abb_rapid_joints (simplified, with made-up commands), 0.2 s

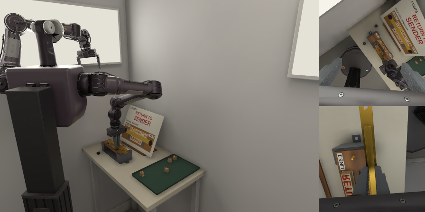R joints 72 60 -105 123 -69 -24 105, 318 -222 130, -1 0 -100, -70 71 0, 11. L joints 165 -1 -131 88 -38 68 -165, 454 -42 612, 13 -9 -99, 9 -99 10, 110. Torso joints 870. Base. Camera -885 -577 738, 96 6 -28, 6 -100 -1
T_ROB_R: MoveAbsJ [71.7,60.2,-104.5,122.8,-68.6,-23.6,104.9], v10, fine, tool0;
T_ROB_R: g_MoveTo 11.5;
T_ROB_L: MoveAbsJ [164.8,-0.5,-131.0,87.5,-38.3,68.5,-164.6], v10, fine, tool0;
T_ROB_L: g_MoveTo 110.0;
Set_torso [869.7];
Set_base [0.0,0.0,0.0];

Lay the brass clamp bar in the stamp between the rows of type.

T_ROB_R: MoveAbsJ [73.6,51.8,-102.8,112.8,-69.6,-19.3,104.3], v300, fine, tool0;
T_ROB_R: g_MoveTo 0.0;
T_ROB_L: MoveAbsJ [164.9,-0.3,-130.6,88.1,-38.4,68.1,-164.3], v20, fine, tool0;
Set_torso [871.6];
